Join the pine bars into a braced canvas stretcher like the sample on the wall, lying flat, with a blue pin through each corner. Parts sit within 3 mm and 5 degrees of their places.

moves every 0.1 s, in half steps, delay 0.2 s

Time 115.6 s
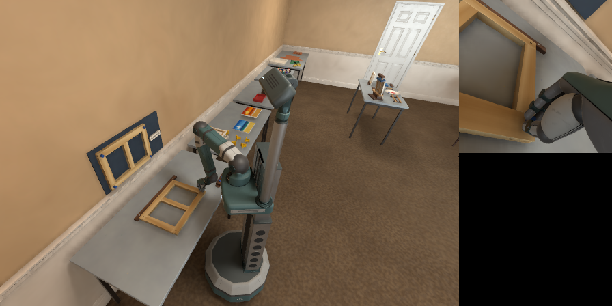C538 R464805526500600500429500571004t515536624i522552624m503560625e468669527

Rt500499500i500500499m499500500
Rt500497500i500503500m500503500
Rt500496500i500505500m500505500
Rt501491500i500514501m501508499
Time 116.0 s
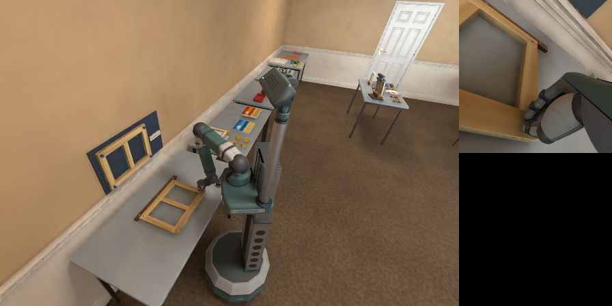C538 R464807526500600500429500571007t515534624i522552624m503562626e468670528

Rt500493500i500514501m501505500
Ri500509501
Rt500499500
Rm500499500
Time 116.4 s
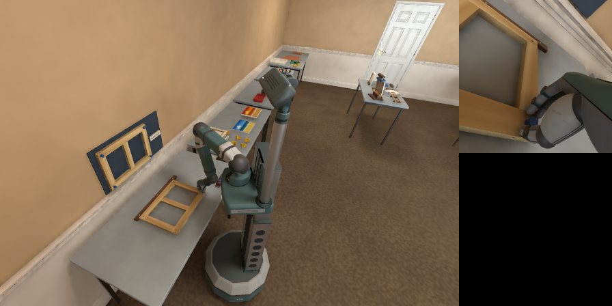C538 R464807526500600500429500571026t515527624i522567625m504569625e468670528

hold
Ri499500500
R501496502
R501474502500502500500
R506450507500504500500
R527446532500514500500
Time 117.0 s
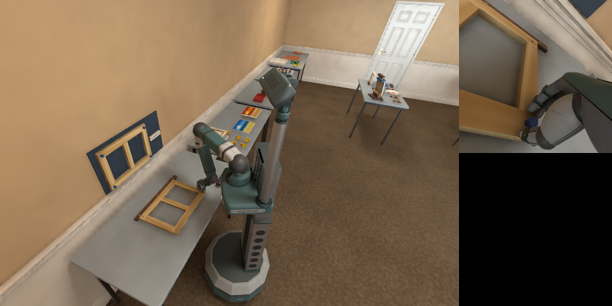C538 R464806526500600500430500571027t515526624i521568625m504568625e469668527

R550456561500526500500
R566472583500534500500
R575488591500536500500
R580498594500536500500
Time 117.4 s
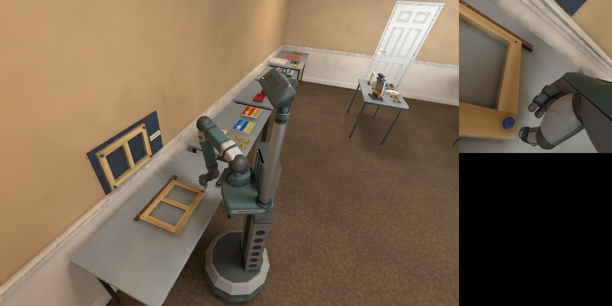C538 R471796535500600500440500580027t515526624i521568625m504568625e481657533

R580500596499534498500
R581500598499532498500
R582500596502530499500
R579504592502528499500
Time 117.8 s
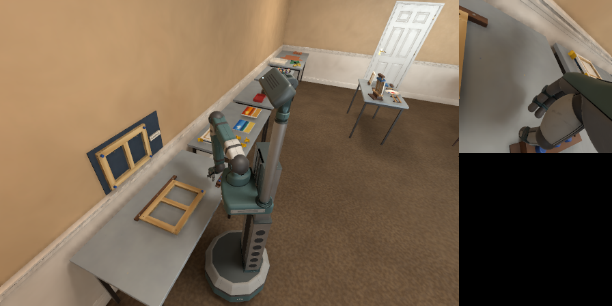C538 R487795555500600500462500592027t515526624i521568625m504568625e499655542

R573510586500524500500
R557526565500518500500
R538540541502510499500t500504500i500495500m500495500
R520544519502504499500
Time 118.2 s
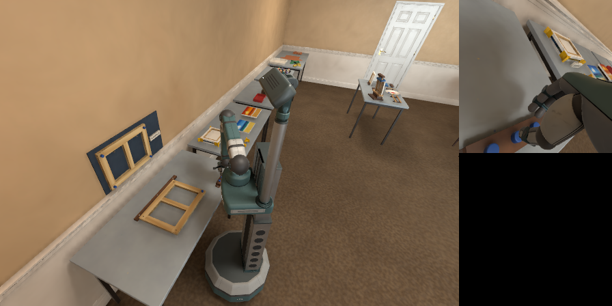C538 R502797573500600500481500598027t515526624i521568625m504568625e512657547

R508538506i500495500m500495500
R504522499500500500500t500503500i500495500m500495500
R502508499t500503500i500495500m500495500
Rt500503500i500495500m500495500
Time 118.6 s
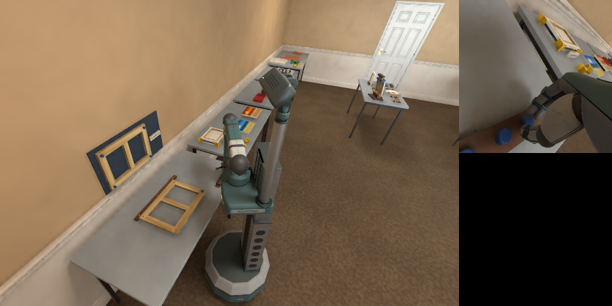C538 R505805577500600500484500599017t515530624i521562625m504562625e514665549

Rt500501501i500495500m500494500
Rt500501499i500499499m500499499
Rt500506498i500497498m500499498
Rt501510497i500495498m500498498
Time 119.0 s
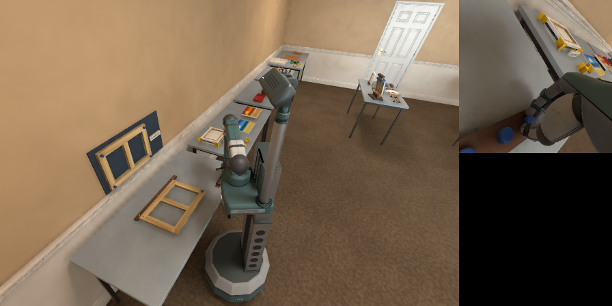C538 R505806577500600500484500599012t515531625i521558626m504557626e514665549

Rt501510497i500494498
Rm500497499
Rm500496499
R500496500t500508498
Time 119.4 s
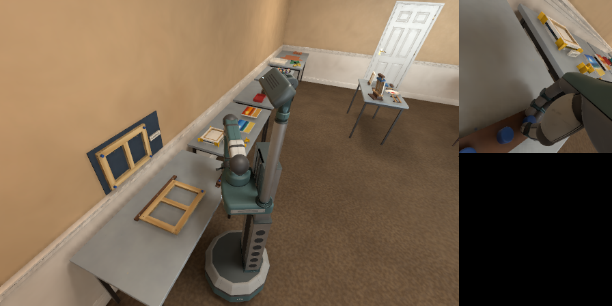C538 R505806577500600500484500599010t515533624i521558625m504558625e514665549

R500474500t501512497i499492497m501495498
R493450498500498500500t501513496i499491497
R462442490500490500500m501495498
R426450479500480500500
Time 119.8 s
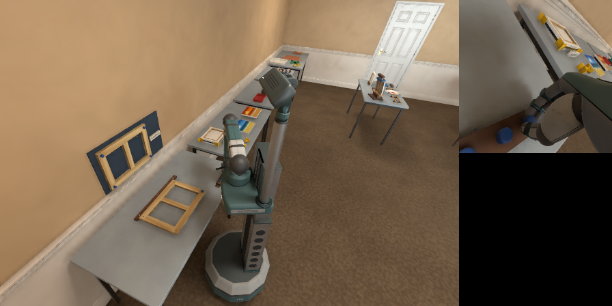C538 R505802577500600500484500599009t515533624i521557625m504558625e514660548

R397470472500474500500
R382488470500470500500t501514496i499490497m500494498
R375498468500468500500t501516495i499489496m500493497
R372500465500468500500t502518493i499488495
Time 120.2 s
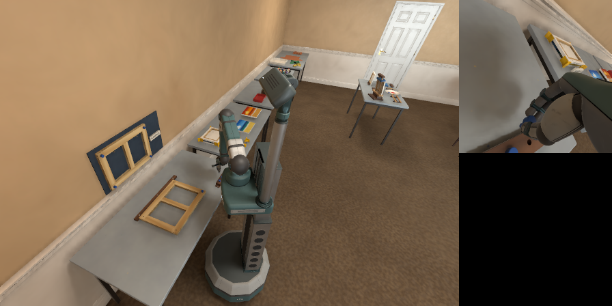C538 R489793573500600500469500595009t515533624i521557625m504558625e501653542

R370500465498468501500t502519493i499487495m500493496
R370500465498470501500i499488495
R372500465501472502500
R372500465501472502500
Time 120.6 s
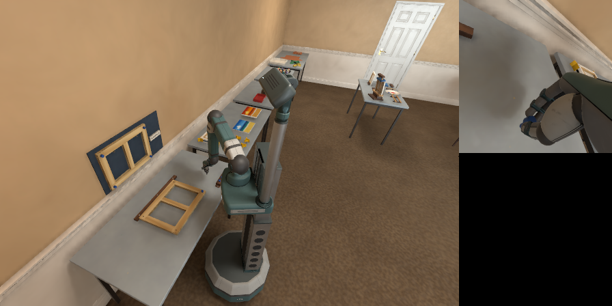C538 R463793566501600500448500585008t516534624i521557625m503557625e485653534

R372500465500474500500
R372498465500474500500
R374498464501476502500
R376500464501478502500
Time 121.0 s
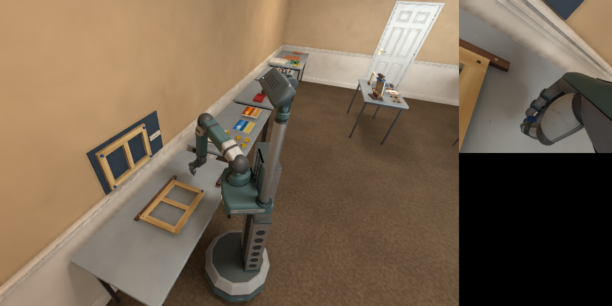C538 R437793559501600500432500573008t516534624i521557625m503557625e472655525

R383506466501480502500
R395514471500484500500
R428530478500488500500
R461540488
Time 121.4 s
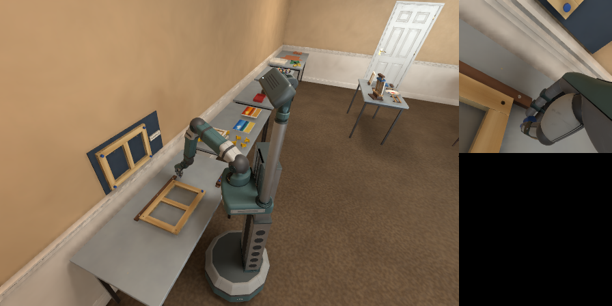C538 R412794553500600500421500561008t516534624i521557625m503557625e462661517

R484528494501498502500
Rt500512496i500491497m501495498
R499500498
hold
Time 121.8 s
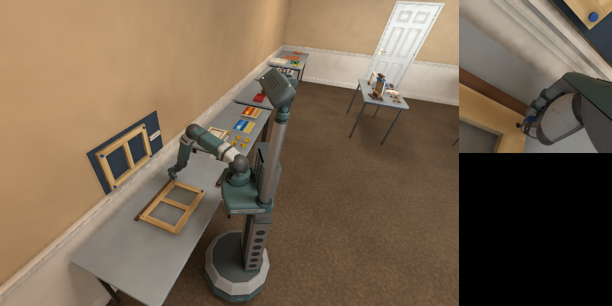C538 R404800550500600500418500558008t516534624i521557625m503557625e459667516

Rt500513496
R498504501
R496510501
R496514501
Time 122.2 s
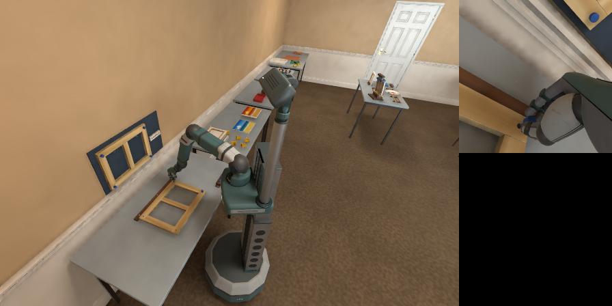C538 R404800550500600500418500558008t515533624i522557625m504557625e459668516

R498516501
R500516500
R500514500
hold
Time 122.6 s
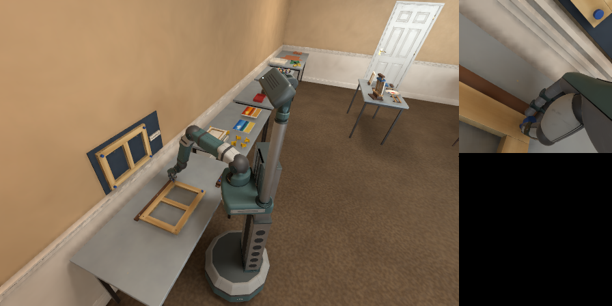C538 R404803550500600500418500558008t515533624i522556625m504557625e459671516

hold
hold
R500508500t501511497i499493497m501495498
R500514500t500508498i499495498m501497499
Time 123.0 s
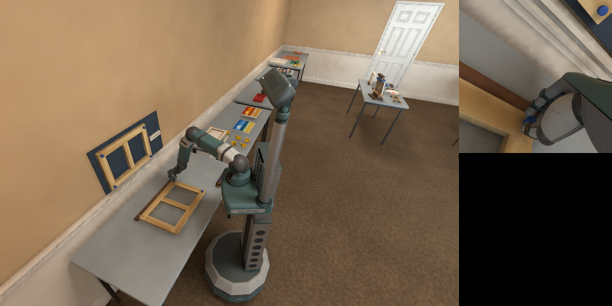C538 R404805550500600500418500558008t515533624i522556625m504557625e458672516

R500512500t500503499i500498499m500499499
Rt500499500i500501500m499501500
Rt500497500i500503500m499503500
Rt500496500i500505500m500505500
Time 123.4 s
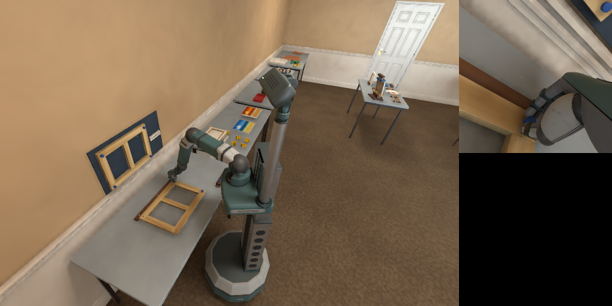C538 R404807550500600500418500558011t515532624i522557625m504558625e458674517

Rt500492500i500511500m501510500
Rt500496500i500508500m501507500
hold
hold
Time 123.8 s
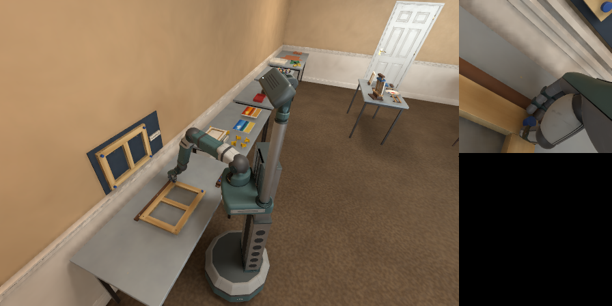C538 R404807550500600500418500558027t515525624i522567625m504567625e458674517

hold
R500494500
R502472501
R513448503500502500500
R550444507500508500500
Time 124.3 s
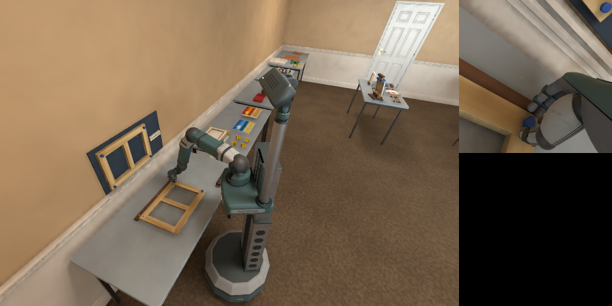C538 R404805551500600500418500558027t515525624i522568625m504568625e458671516

R589454515500514500500
R615474520499518498500
R624492522499520498500
R628500521500522500500
